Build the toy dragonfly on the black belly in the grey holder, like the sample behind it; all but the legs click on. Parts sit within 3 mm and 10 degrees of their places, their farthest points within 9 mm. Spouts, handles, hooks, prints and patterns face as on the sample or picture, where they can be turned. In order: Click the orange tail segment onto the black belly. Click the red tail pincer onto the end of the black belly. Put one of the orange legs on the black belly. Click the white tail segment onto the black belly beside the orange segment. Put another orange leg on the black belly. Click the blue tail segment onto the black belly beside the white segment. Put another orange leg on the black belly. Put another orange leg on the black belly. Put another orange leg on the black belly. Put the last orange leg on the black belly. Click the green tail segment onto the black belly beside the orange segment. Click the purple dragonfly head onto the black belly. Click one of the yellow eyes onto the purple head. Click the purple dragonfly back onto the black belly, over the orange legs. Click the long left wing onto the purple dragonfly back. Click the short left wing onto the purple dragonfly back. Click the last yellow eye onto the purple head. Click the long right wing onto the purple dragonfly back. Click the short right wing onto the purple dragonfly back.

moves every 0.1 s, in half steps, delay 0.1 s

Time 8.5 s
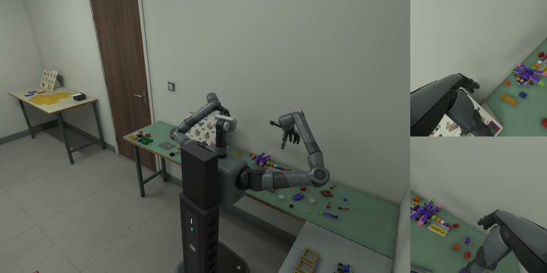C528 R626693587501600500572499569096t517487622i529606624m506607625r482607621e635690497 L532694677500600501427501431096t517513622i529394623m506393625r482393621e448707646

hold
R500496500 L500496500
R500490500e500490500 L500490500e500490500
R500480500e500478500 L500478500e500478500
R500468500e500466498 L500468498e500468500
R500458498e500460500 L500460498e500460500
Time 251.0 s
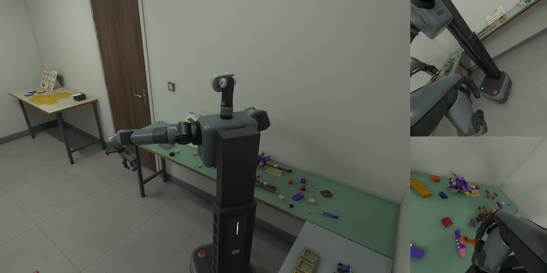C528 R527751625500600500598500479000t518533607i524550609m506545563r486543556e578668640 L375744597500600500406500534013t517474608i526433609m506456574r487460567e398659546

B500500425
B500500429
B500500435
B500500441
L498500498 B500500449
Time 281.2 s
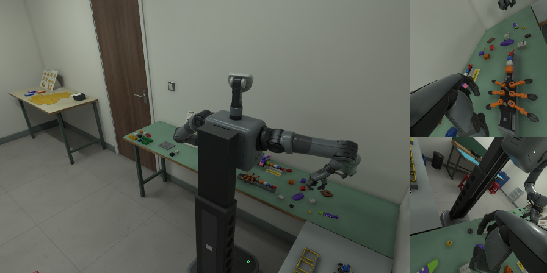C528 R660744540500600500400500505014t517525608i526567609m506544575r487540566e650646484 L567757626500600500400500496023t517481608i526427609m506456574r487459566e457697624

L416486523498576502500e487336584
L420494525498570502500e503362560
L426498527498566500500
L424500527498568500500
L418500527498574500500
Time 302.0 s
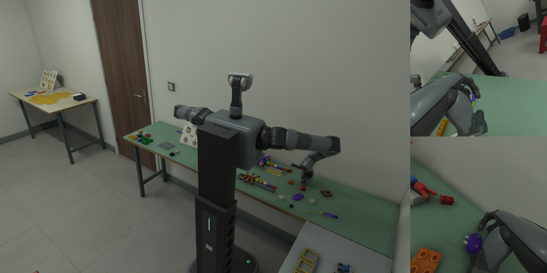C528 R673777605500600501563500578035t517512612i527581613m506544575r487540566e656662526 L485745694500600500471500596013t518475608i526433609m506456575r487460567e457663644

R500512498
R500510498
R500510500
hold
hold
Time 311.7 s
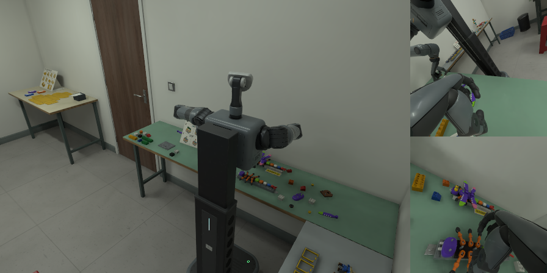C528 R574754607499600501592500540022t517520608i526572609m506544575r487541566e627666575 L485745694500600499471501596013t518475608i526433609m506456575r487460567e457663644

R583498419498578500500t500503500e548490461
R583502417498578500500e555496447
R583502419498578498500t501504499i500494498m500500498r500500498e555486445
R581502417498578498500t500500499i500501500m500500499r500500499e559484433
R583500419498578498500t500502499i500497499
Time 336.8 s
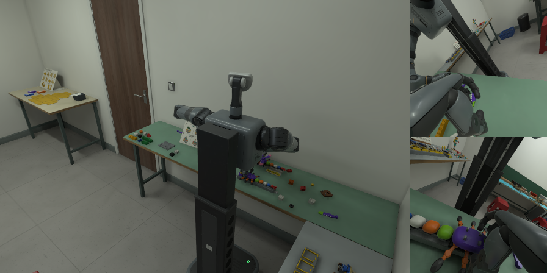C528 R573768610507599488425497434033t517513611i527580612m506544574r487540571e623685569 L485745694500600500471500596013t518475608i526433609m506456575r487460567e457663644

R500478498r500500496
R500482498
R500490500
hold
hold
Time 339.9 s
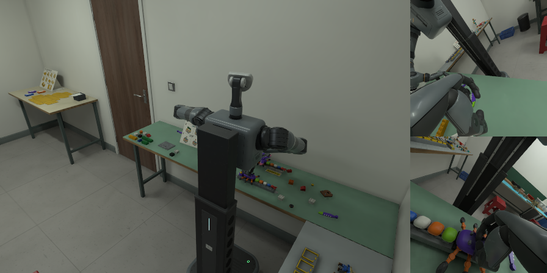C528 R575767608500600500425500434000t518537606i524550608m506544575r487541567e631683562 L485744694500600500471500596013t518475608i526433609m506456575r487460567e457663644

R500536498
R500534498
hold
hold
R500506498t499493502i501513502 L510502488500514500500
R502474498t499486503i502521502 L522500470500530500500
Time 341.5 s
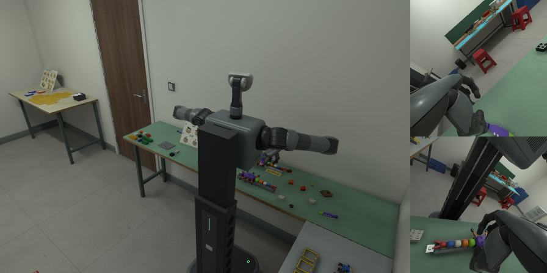C528 R610738594500600500403500475014t517525607i526567609m506544575r487541567e656663526 L509747659500600500575500567014t518475608i526433609m506456575r487460567e457665643

R629502452498550500500 L527594458500538500500
R631502452498550500500 L518592478500522498500
R629502452500550498500 L508576490502510498500
R629500452500552498500 L502558496
R629500452500552498500 L500536498
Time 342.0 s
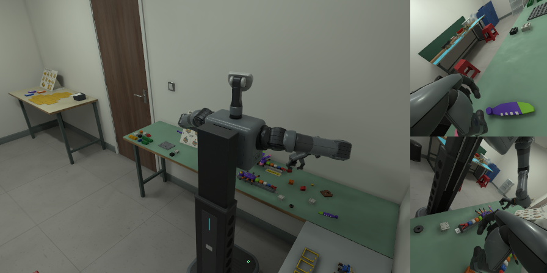C528 R645738581500600500403500523014t517526607i526567609m506544575r487541567e656655502 L515770649500600499592500539014t518475608i526433609m506456575r487460567e466680642

R629500452500550500500 L500518500
R629502452500550500500
R627504452500550498500
R613508457500544498500
R596514465500538498500
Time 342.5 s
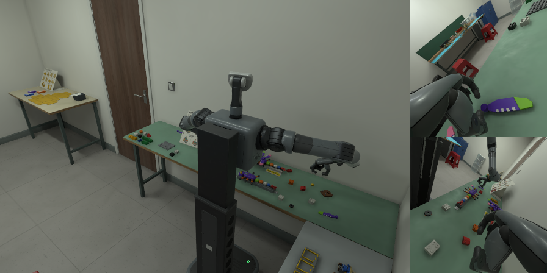C528 R680738568500600500424500565014t517526607i526567609m506544575r487541567e654653493 L515775649500600500592500540014t518475608i526433609m506456575r487460567e467683641

R566526477500526498500
R538534488500516498500
R516524496
R504508500
hold
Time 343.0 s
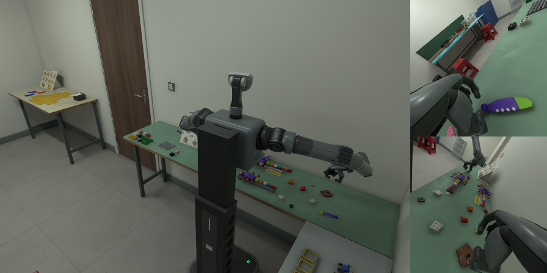C528 R696743562500600500440500580014t517525607i526567609m506544575r487541567e654658495 L515775649500600500592500540014t518475608i526433609m506456575r487460567e467683641

hold
hold
L500510500
L500520500498498500500
L500524500
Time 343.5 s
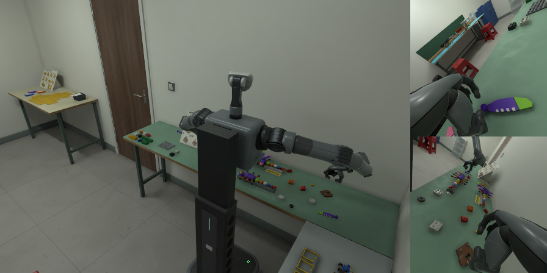C528 R696743562501600500440500580014t517525607i526567609m506544575r487541567e654658495 L515776649500600500592500540014t518475608i526433609m506456575r487460567e467683641

L500520500
L500516500
L500512500
L500510500
L500510500
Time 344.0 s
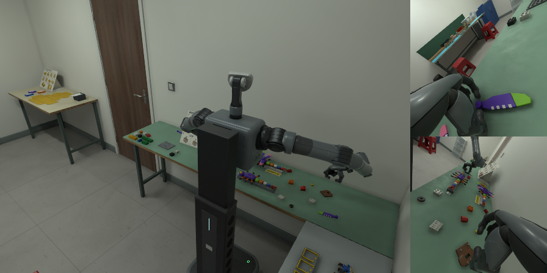C528 R696743562501600500440500580014t517525607i526567609m506544575r487541567e654658495 L515781649500600499591500540014t518475608i526433609m506456575r487460567e469686640

hold
Lt500501500
Li500499500
hold
R500500500 Lt500498501i500502501
L500494500t500496501i500504501
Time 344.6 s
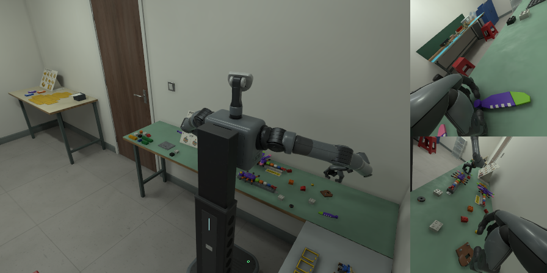C528 R696743562501600500440500580014t517525607i526567609m506544575r487541567e654658495 L515782649500600499591500540014t518475607i526433608m506456575r487460567e469686640

L500486500
Lt500496500i500505500
L500496500i500505500
Li500505500
Lt500498500i500505500
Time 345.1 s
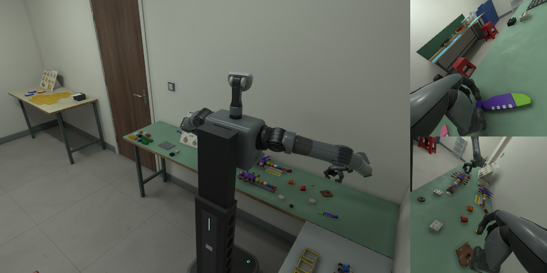C528 R696743562501600500440500580014t517525607i526567609m506544575r487541567e654658495 L515780649500600499591500540005t518470608i525439609m506456575r487460567e469685641

Lt500498500i500505500
Lt500500499i500502499
Lt501497498i500504497m500500498r500500498
L500500500t501493496i500507495m500500497r500500497
Lt501492496
Lt501490496i499509495m500500497r500500497
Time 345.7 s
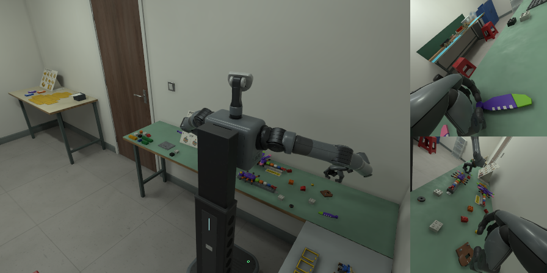C528 R696743562501600500440500580014t517525607i526567609m506544575r487541567e654658495 L515780649500600499591500540003t518469607i525443609m506456573r487460565e469685641

L500496500m500500497r500500497
L500472500m500500497
L500446500500498500500m500500497r500500497
L508420494500486502500
L520406484500472502500m500500497r500500497e488454518
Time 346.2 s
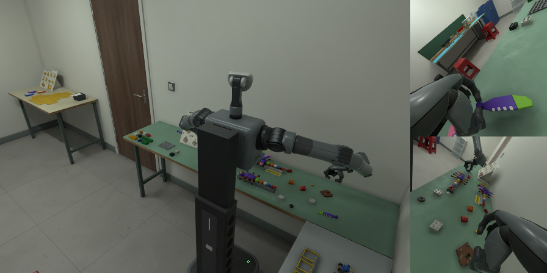C528 R696743562501600500440500580014t517525607i526567609m506544575r487541567e654658495 L515772649500600499591500542003t517469607i525442609m506456568r487460560e467682641

L538414472500452502500e500458522
L554432461500434502500e506478514
L561456455498424500500m500500497r500499499e506498504
L561476453498424500500
L561490453498422500500
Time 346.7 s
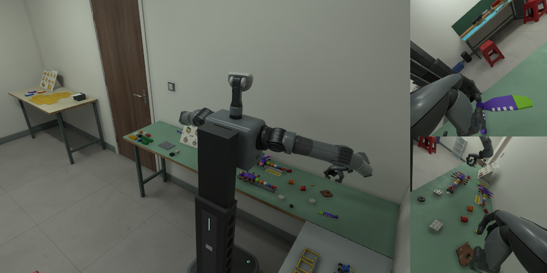C528 R696744562501600500440500580014t517525607i526567609m506544575r487541567e654658495 L528754640500600500557500582003t517469607i525442609m506456565r487459558e466675645

L563496453498422500500m500499499r500499499e494526484
L563498453498422500500e488530478
L563500451498422500500e486524478
L563500453500420500500
L563500453500422498500
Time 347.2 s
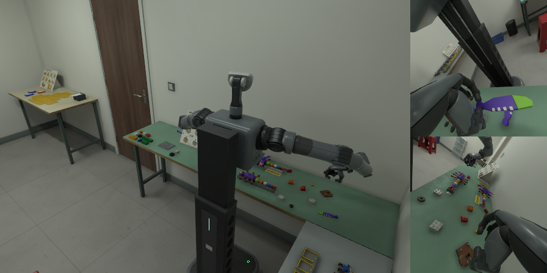C528 R696743562501600500440500580014t517525607i526567609m506544575r487541567e654658495 L545753628499600500489500599004t517469607i525442609m506455563r487458557e464681641

L565500453500422498500
L565502453500422498500
L563504453500422500500
L561508455500424498500
L558512461500430498500
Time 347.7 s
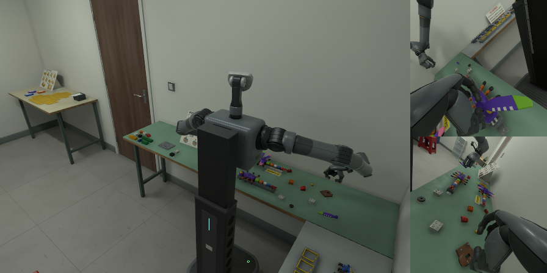C528 R696743562501600500440500580014t517525607i526567609m506544575r487541567e654658495 L561754616498600500428499569004t517469607i525442609m506455563r487458557e461688634

L550518465500440498500
L538526476500456498500
L524534484500472498500
L510530492
L502518498
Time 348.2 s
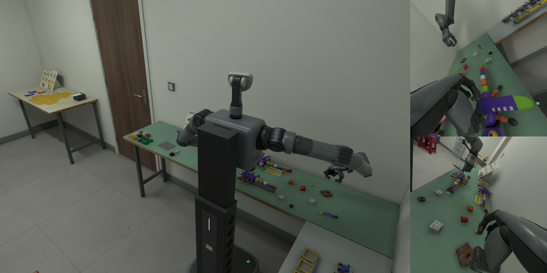C528 R696743562501600500440500580014t517525607i526567609m506544575r487541567e654658495 L571761609499600499406500535004t517469607i525442609m506455563r487458557e463703620

L500508500
hold
hold
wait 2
L496504498500498500500
L494510496500496500500
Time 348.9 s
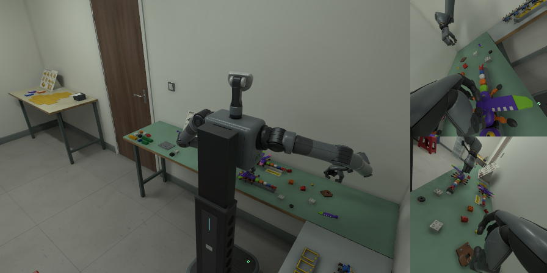C528 R696743562501600500440500580014t517525607i526567609m506544575r487541567e654658495 L571762609500600499406500535004t517469607i525442609m506455563r487458557e463703620

L496512496
L502508498e502510490
L506508500
L504508502
L502506502
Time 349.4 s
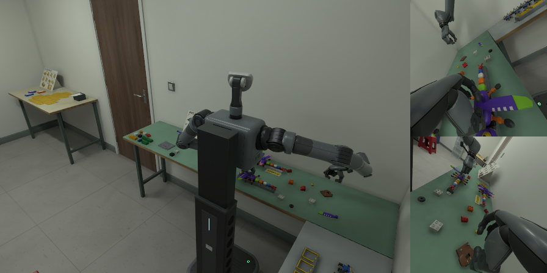C528 R696744562501600500440500580014t517525607i526567609m506544575r487541567e654658495 L571764609500600499406500533004t517469607i525442609m506455563r487458557e462705617

L500504500
L498506500
hold
hold
hold
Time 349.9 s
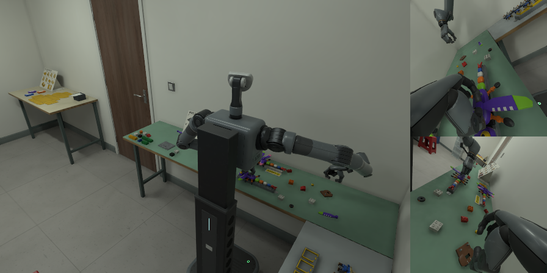C528 R696743562501600500440500580014t517525607i526567609m506544575r487541567e654658495 L571766609500600499406500533004t517469607i525442609m506455563r487458557e463705617

hold
hold
L500502500
L500506500
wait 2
Lt502493497i500507496r500499500
Lt501498499i500503499
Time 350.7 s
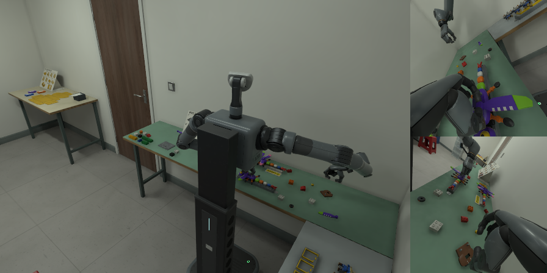C528 R696743562501600500440500580014t517525607i526567609m506544575r487541567e654658495 L571766609500600499406500533004t517469607i525442609m506455563r487458557e463705617

Lt500501500i500499500r500501500
Lt500502500r500501500
Lt500502500i500497500
Lt500503500i500497500
Lt500505501i501493500m500500502r500500502
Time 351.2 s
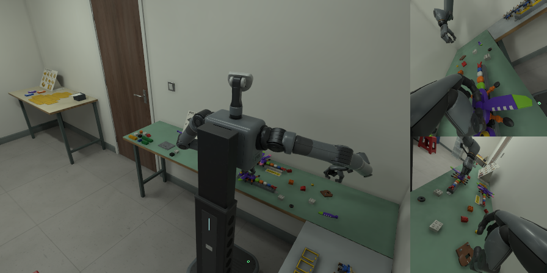C528 R696743562501600500440500580014t517525607i526567609m506544575r487541567e654658495 L571766609499600499406500533006t517471607i525441609m506455563r487459557e463705617

Lt500504500m500501505r500501505
Lt500501500m500500506r500500506
Lt500498500m500500506r500501506
Lm500500506r500501505
L500498500m500501505r500501504
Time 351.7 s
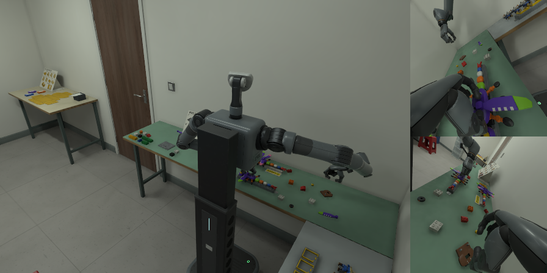C528 R696743562501600500440500580014t517525607i526567609m506544575r487541567e654658495 L571767609499600499406500533013t517474607i526434609m506455569r487459563e463705617

L500496500m500501504
L500490500
L500484500
L500486500
hold
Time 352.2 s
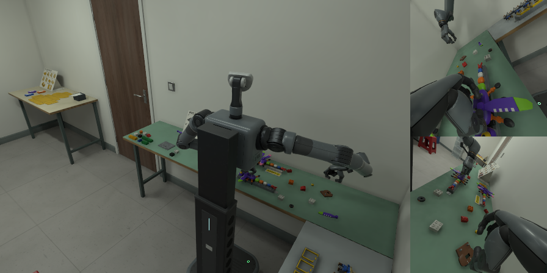C528 R696743562501600500440500580014t517525607i526567609m506544575r487541567e654658495 L571765609499600499406500533011t517473608i526434609m506456575r487460567e462705617

hold
hold
L498498502t500496500i499505500
L498496502
L498498504502500498500t500496500
L496500506i499505500
